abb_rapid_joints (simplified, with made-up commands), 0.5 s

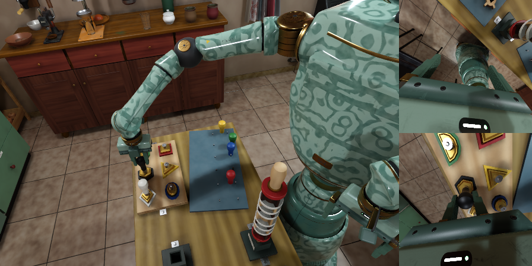R joints 85 47 -118 53 126 -69 145, 528 -470 101, 0 0 -100, -83 55 0, 33. L joints 90 45 -104 142 102 -99 130, 282 157 220, 4 0 -100, 0 -100 0, 110. Torso joints 384. Base. Camera 687 141 810, -42 -58 -70, -78 63 -6
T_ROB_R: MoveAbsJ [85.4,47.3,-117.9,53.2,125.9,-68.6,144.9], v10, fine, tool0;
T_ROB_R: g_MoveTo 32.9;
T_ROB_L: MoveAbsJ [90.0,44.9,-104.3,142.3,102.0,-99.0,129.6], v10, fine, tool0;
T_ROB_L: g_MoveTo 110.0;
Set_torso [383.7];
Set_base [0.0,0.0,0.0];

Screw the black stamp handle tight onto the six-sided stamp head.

T_ROB_R: MoveAbsJ [85.3,46.8,-117.9,52.4,126.6,-69.4,145.5], v10, fine, tool0;
T_ROB_R: g_MoveTo 47.9;
Set_base [0.0,0.1,0.0];
